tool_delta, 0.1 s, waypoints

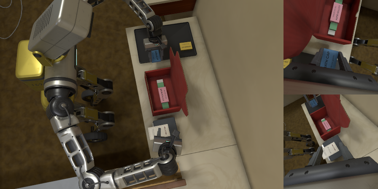R 100 997 159, 8 75 66, 99 0 -12, 54. L 66 1092 563, 7 92 -38, -98 0 -19, 47. Base. Camera 1204, -1 95 32, 100 1 0

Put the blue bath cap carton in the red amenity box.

R500500500500501500500 L552503511501500499498 B500500500
